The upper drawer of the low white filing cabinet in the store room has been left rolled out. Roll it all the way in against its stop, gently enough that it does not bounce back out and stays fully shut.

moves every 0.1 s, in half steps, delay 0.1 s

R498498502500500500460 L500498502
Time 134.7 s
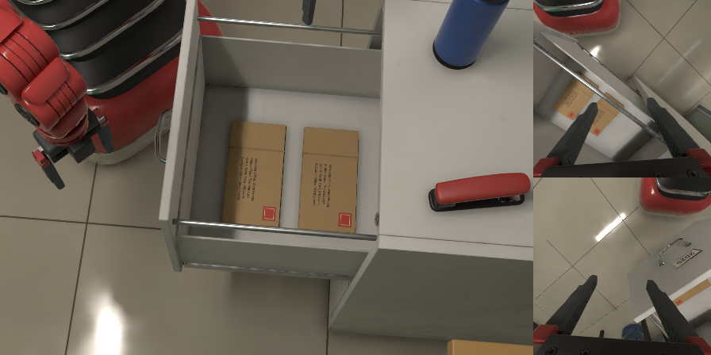C568 R440780366500600500576500565080e402718395 L537799450500600500576500565080e524731498

R503504510497498496460 L498494502
R513512522495494493460e484526513 L498490502e502498498
R529526544489490483460e470548531 L498480500e504492497
R544538568486484474460e457566551 L500472500
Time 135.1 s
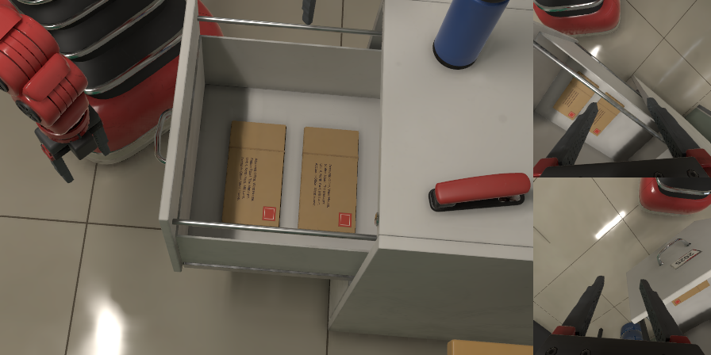C568 R441782368502600498575500566050e401719396 L537798450500600500576500565080e524731498

R557546587483480466460e450572572 L500466500
R563550596480478462472 L500464502
R566552602480476460500e450574600 L498462502
R568552603480476459500e453572608 L500462502
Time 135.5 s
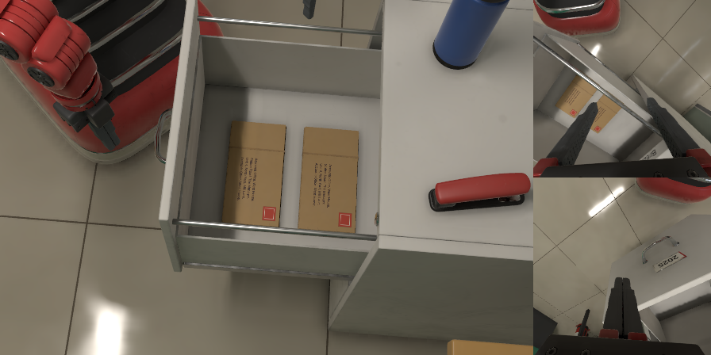C568 R450790380519598489567496574000e394730406 L537793450500600500576500565080e525729498

R565550600482476460500e457566607 L500464502
R560544592482478462500e463564607 L500466502
R550536578485482468500e471554591 L498470500
R537526561488486473500e476540570 L498476500
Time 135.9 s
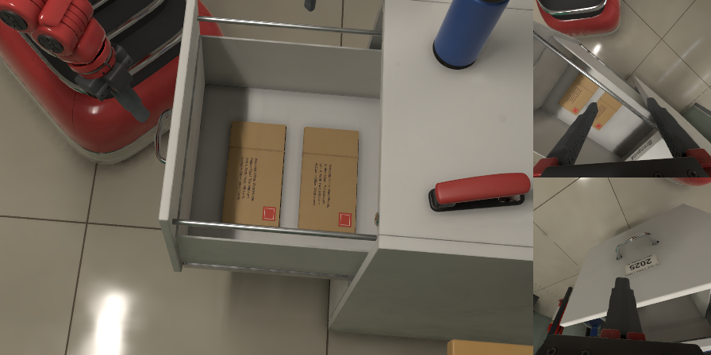C568 R462799398542589482554491584000e386743427 L537787450500600500576500565080e527725497

R524516539491490483500 L498484500
hold
hold
hold
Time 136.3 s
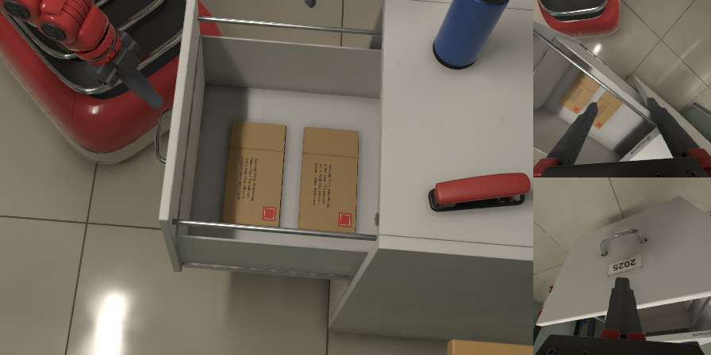C568 R465801402549585481550491586000e384745432 L537785450500600500576500565080e528724497

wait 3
R498498502
L498496502
hold
R498496500
hold
hold
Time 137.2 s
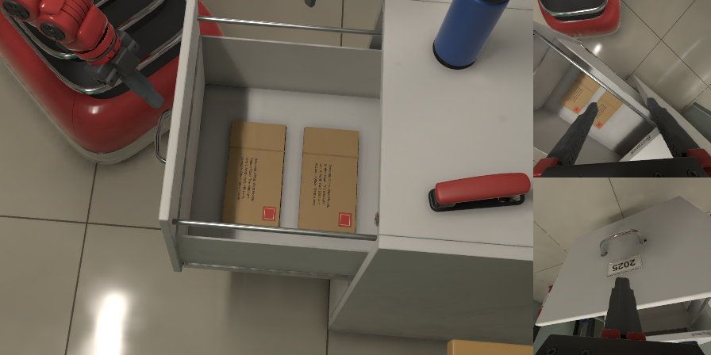C568 R465801402549585481550491586000e384746432 L537785450500600500576500565080e528723497

hold
R510498501
R520498499
R532498499
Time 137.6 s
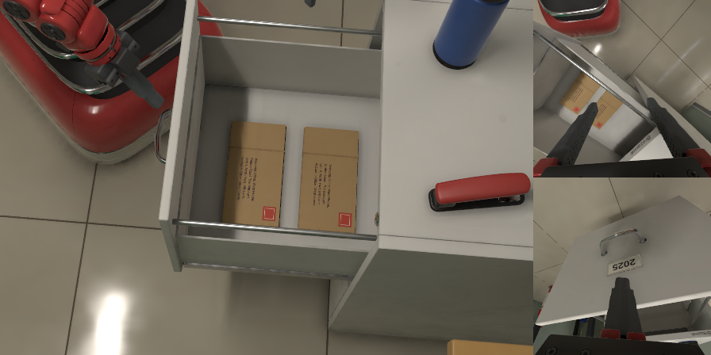C568 R466801402549585481550490586000e385746432 L537785450500600500576500565080e528723497

R538498498498498498500
R550498499493494497500
R564498497489488494500
R590498495484484490500
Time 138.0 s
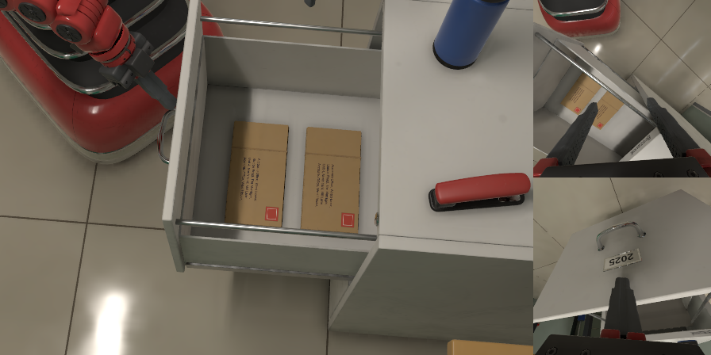C568 R473801402551584480547492588000e391747429 L536785450500600500576500565080e528723497

R608498494480480489500
R622498492478478487500
R628496493476476487500
R630496493474476488500
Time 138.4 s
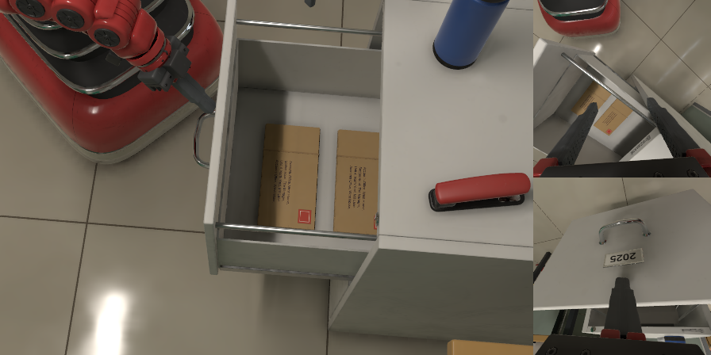C568 R489802400558579478538498593000e399749425 L537785450500600500576500565080e528723497

R632494493472476488500
R632496493470478488500
R633496495470478488500
R633494495468478489500
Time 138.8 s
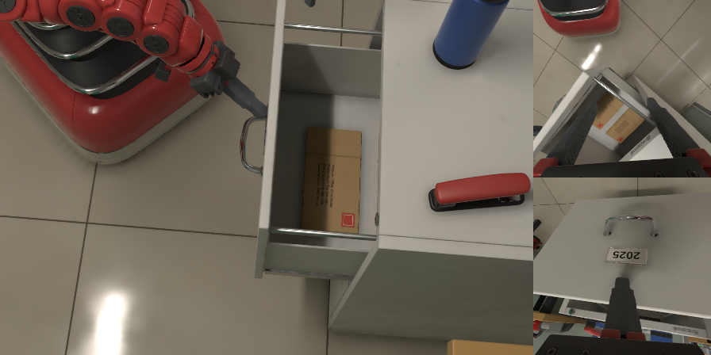C568 R514802398567570475524512596000e419753423 L537785450500600500576500565080e528723497

R632494493466478491500
R624496492468480491500
R616496493469480493500
R602496495473484492500
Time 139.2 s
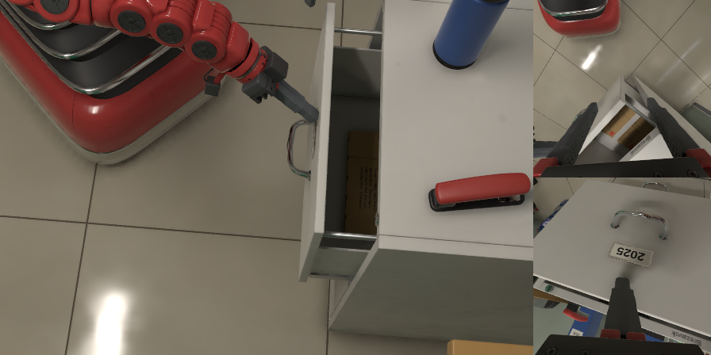C568 R533801397573563472514526596000e433754425 L537785450500600500576500565080e528723497

R588494495475486494500
R572494495481492495500
R558494495488494498500
R546494497
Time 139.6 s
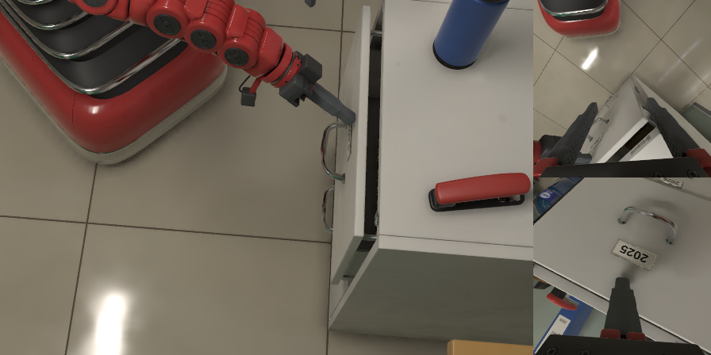C568 R548801396577557471507538592000e446754429 L537785450500600500576500565080e528723497

R536496497496500499500
R530494498
R522496497
R516496496
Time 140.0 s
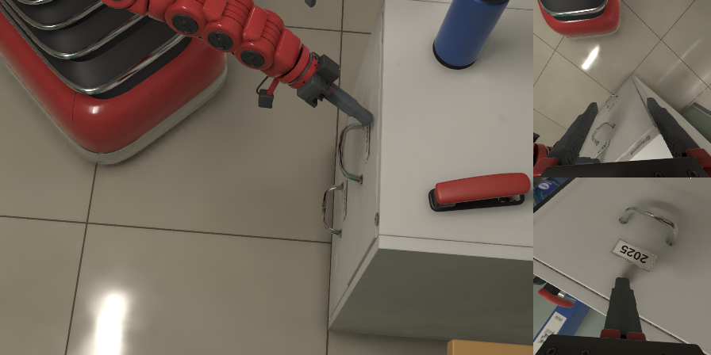C568 R554801396577556470507540592000e454752432 L537785450500600500576500565080e528723498

R512496496
hold
R508498497
hold
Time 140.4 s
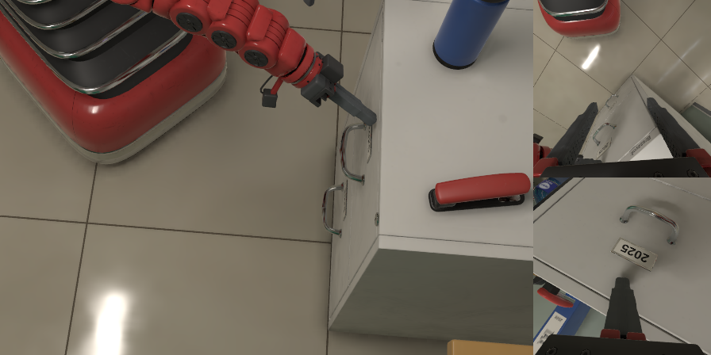C568 R555801396577556470507540591000e457752433 L536785450500600500576500565080e528723498

hold
R508498497
hold
R496498499500500500540
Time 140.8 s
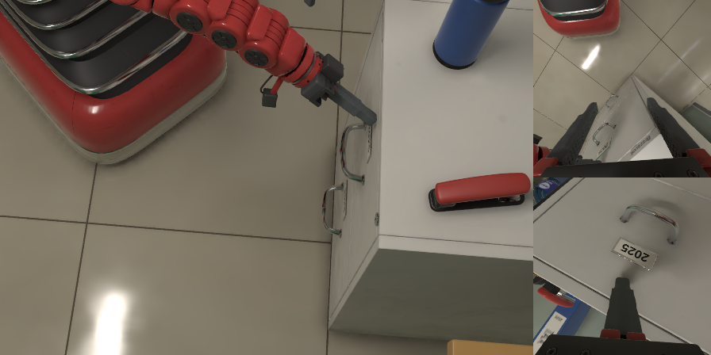C568 R555801396577556470507540591000e457752433 L537785450500600500576500565080e528723497

R476492502500500500540
R444486504500500500540
R409480513500500500540e393504459
R386474521500500498540
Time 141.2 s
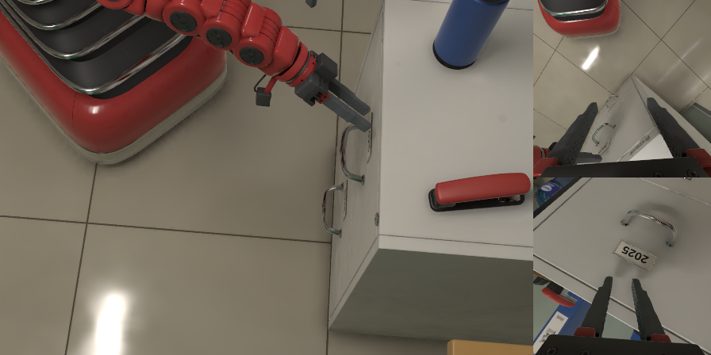C568 R551800396577556469507540591038e453752431 L537785450500600500576500565080e528723497

R378474524502498498535
R390478522
R410486519502498500500
R440492515
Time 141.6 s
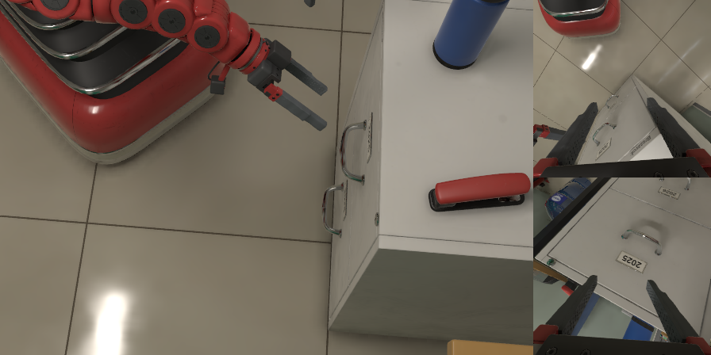C568 R530795399577556469508540591080e428752424 L537785450500600500576500565080e528723498

R465496511
hold
hold
hold
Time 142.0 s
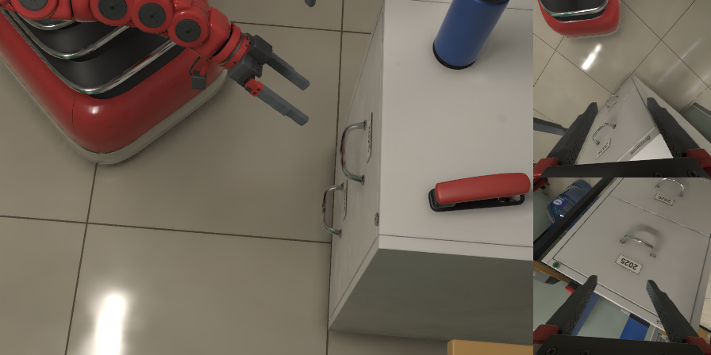C568 R526795400577556469508540591080e424752424 L537785450500600500576500565080e528723498

hold
hold
hold
hold
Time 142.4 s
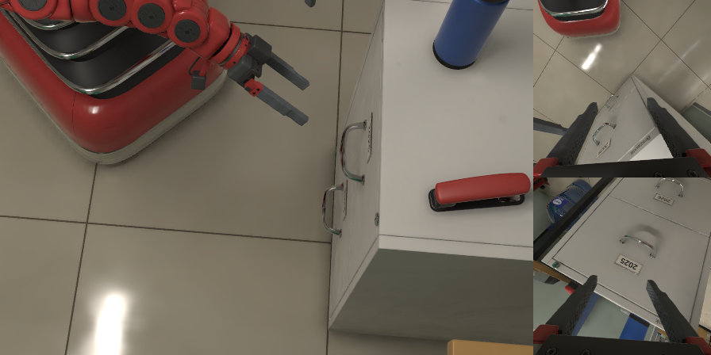C568 R526795400577556469507540591080e424752424 L537785450500600500576500565080e528723497

hold
hold
hold
hold
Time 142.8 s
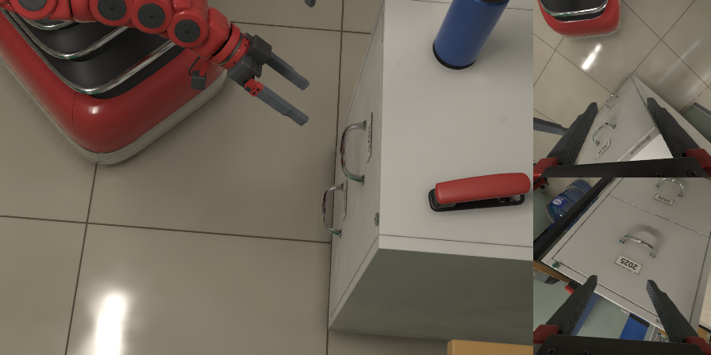C568 R526795400577556469507540591080e424752424 L537785450500600500576500565080e528723497

done
